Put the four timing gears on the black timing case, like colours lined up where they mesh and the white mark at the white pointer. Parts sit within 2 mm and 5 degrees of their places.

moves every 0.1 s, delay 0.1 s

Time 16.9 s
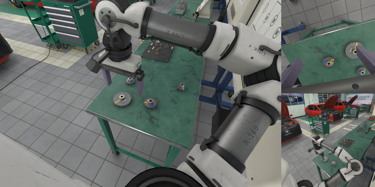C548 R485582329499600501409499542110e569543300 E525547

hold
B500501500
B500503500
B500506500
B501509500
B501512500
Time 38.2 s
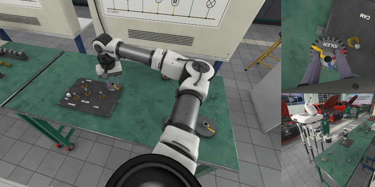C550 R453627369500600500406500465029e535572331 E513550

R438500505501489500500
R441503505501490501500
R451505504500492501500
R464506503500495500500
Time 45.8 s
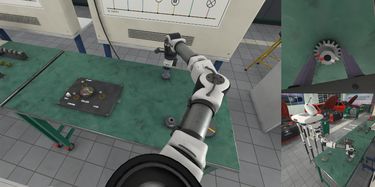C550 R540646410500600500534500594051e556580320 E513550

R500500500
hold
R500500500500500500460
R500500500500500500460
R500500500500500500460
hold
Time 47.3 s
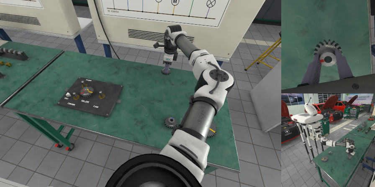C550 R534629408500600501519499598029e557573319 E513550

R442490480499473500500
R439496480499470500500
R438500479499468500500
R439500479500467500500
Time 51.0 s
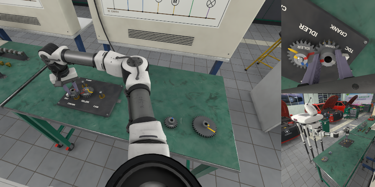C550 R409636364500600500412500452029e495576336 E513550

R500505500
R500505500
R500505500
R500505500
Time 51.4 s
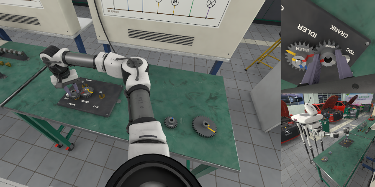C550 R409639364500600500412500452029e495577336 E513550

R500505500
R500505500
R500505500
R500505500
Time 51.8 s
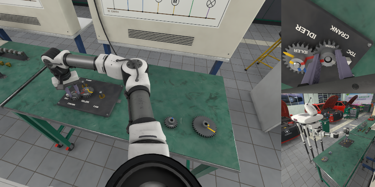C550 R409641364500600500412500452029e495579336 E513550

hold
hold
R500499500
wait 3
R500500500500500500521
hold
hold
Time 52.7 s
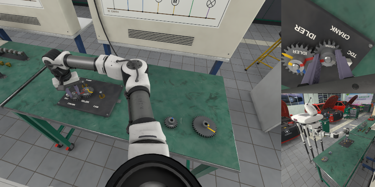C550 R409642364500600500412500452029e495579336 E513550

hold
hold
hold
R500497500
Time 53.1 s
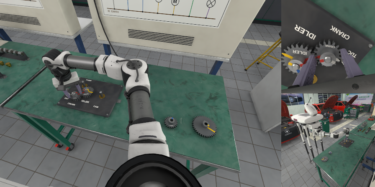C550 R409642364500600500412500452050e495579336 E513550

R500488500
R503476499
R512463496500501500500
R525461492500503500500
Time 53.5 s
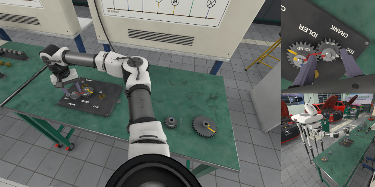C550 R411633364500600500412500452050e498574336 E513550

R543475487500504499500
R557493483500505499500
R564503480499505500500
R564505480499506500500
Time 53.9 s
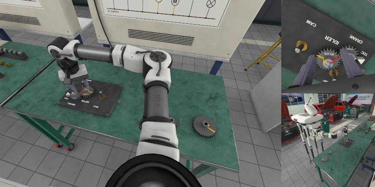C550 R435627356499600500409500459050e520570335 E513550

R564505480499506500500
R564506480499507499500e562507478
R564506479499507499500e560506473
R563506479499507500500e560505467
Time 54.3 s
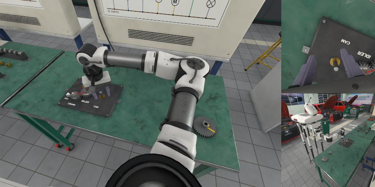C550 R458629349500600500406500467050e546572326 E513550

R563505480499507500500e558503462
R563505480499507500500e555502457
R563506480499507499500e553503452
R563506480500507499500e548505448
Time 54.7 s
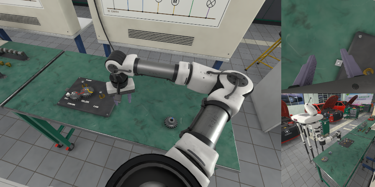C550 R488630340500600500402500478050e569572308 E513550

R563504481500507500500
R563504480499507500500
R563505480499507500500
R562505481499506500500
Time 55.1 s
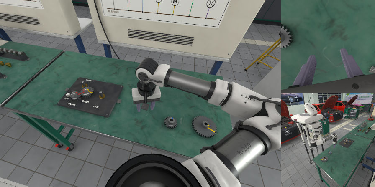C550 R511632333499600500401499487050e587575282 E513550

R559505482500505499500
R552504483500504499500
R539503487e508505459
R526502492500501500500e503504474
